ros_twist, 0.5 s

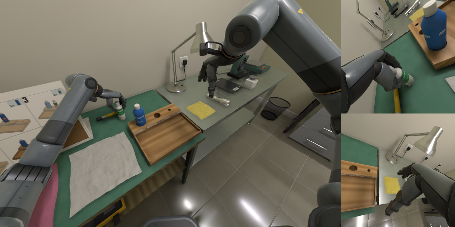R 525 -169 276, 0 0 -100, 100 0 0, 96, tips 17 -13 122, 29 106 123, 6 107 125, -18 107 121. L 643 259 80, 0 0 -100, -69 73 0, 28, tips 15 -25 123, 25 -68 124, 6 -70 125, -14 -63 121. Camera 133 -5 498, 73 -4 -68, -6 -100 0

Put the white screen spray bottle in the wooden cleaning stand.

right_twist: {linear: {x: 0.000, y: 0.000, z: 0.000}, angular: {x: 0.00, y: 0.00, z: 0.00}}
right_gripper: {position: 0.096}
right_thumb: {thumb_x: 0.000, thumb_y: 0.000, thumb_z: 0.000}
right_index: {index_x: 0.000, index_y: 0.000, index_z: 0.000}
right_middle: {middle_x: 0.000, middle_y: 0.000, middle_z: 0.000}
right_ring: {ring_x: 0.000, ring_y: 0.000, ring_z: 0.000}
left_twist: {linear: {x: -0.005, y: -0.031, z: 0.117}, angular: {x: 0.00, y: 0.00, z: -0.03}}
left_gripper: {position: 0.014}
left_thumb: {thumb_x: -0.003, thumb_y: 0.032, thumb_z: 0.017}
left_index: {index_x: 0.002, index_y: -0.017, index_z: 0.009}
left_middle: {middle_x: 0.000, middle_y: -0.012, middle_z: 0.006}
left_ring: {ring_x: 0.000, ring_y: 0.000, ring_z: 0.000}
